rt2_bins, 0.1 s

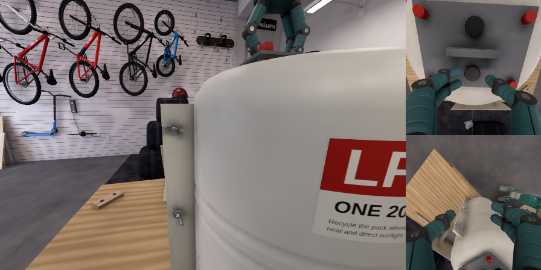R 563 -228 1191, 0 1 -100, -99 -12 0, 60, tips 0 -39 146, 12 38 146, -12 37 147. L 508 105 1159, -2 -3 -100, -69 72 -1, 39, tips 0 29 145, 12 -27 147, -12 -27 147. Base. Head 34 12. Camera 184 53 1063, 81 55 -21, 56 -83 0

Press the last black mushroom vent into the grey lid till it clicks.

0 128 128 128 128 128 128 134 128 128 128 128 128 128 128 128 128 128 128 126 128 128 128 176 128 128 128 128 128 128 128 128 128 128 128 128 128 128
